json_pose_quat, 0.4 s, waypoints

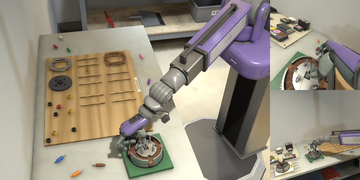R 693 261 913, 13 29 -95, 98 -17 8, 18, tips 17 21 105, 17 72 105, 6 36 87, -8 31 78, -18 32 70. Base. Camera 997 916 1847, -32 -67 -67, -90 43 0
{"arm": {"position": [0.693, 0.261, 0.913], "rotation": [0.067, -0.751, -0.641, -0.144], "gripper": 0.018, "thumb": [0.017, 0.021, 0.105], "index": [0.017, 0.072, 0.105], "middle": [0.006, 0.036, 0.087], "ring": [-0.008, 0.031, 0.078], "little": [-0.018, 0.032, 0.070]}, "base": [0.000, 0.000, 0.000]}

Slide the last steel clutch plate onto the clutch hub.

{"arm": {"position": [0.698, 0.231, 0.981], "rotation": [0.066, -0.752, -0.639, -0.145], "gripper": 0.016, "thumb": [0.017, 0.023, 0.104], "middle": [0.006, 0.036, 0.086], "ring": [-0.009, 0.031, 0.077]}}
